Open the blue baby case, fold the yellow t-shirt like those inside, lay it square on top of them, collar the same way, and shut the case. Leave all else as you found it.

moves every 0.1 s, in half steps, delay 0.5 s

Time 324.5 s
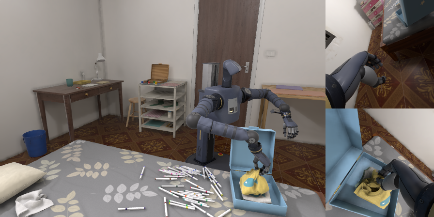C516 R634665502480596519593525474000t517547621i520560626m503558625r488554619l472555609e547598522 L736658603499600491502509600034t515477624i521429625m504428625r487428622l472426609e740598710

R498496499502498507500
R497496500502498504500
R499498502500500503500
R500500500
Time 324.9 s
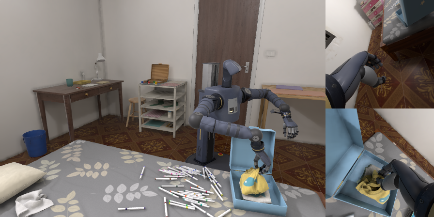C516 R633663502471593520591534475000t517547621i520560626m503558625r488554619l472555609e550598520 L736658603499600491502509600034t515477624i521429625m504428625r487428622l472426609e740598710

hold
hold
hold
hold
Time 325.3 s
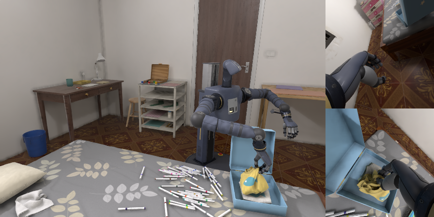C516 R632662502467592521590538477000t517547621i520560626m503558625r488554619l472555609e552596520 L736658603499600491502509600034t515477624i521429625m504428625r487428622l472426609e740598710

R496500499
R493500499502500501500
R489500498
R487502497502498504500
R484502497
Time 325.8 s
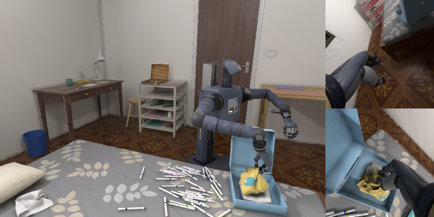C516 R632662502466592521589539476000t517547621i520560626m503558625r488554619l472555609e552596519 L736658603499600491502509600034t515477624i521429625m504428625r487428622l472426609e740598710

R484504497502500504500
R486504495500500506500
R490506496500498506500
R493508499502498504500
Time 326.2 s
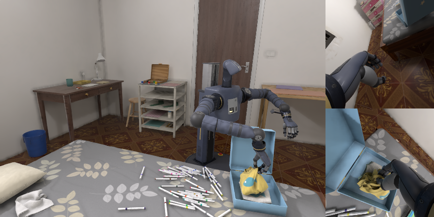C516 R630662501465591522589540477000t517547621i520560626m503558625r488554619l472555609e551596520 L736658603499600491502509600034t515477624i521429625m504428625r487428622l472426609e740598710

R497510500502498504500
R500512500500500506500
R502514501502500507500
R500518500502500507500
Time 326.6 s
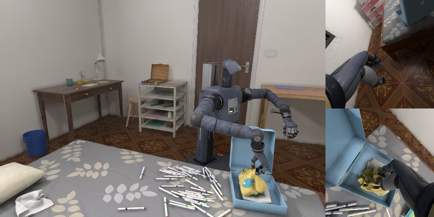C516 R627663500461590522587543478000t517547621i520560626m503558625r488554619l472555609e550597520 L736658603499600491502509600034t515477624i521429625m504428625r487428622l472426609e740598710

R501518498500498506500
R503514500500498506500
R502510501500500506500
R504508501502500504500
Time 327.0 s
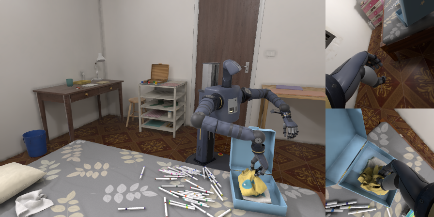C516 R626665501458588523586546479000t517547621i520560626m503558625r488554619l472555609e552597520 L736658603499600491502509600034t515477624i521429625m504428625r487428622l472426609e740598710

R507506501
R511504502500500503500
R514502502499500504500
R517502502502498504500
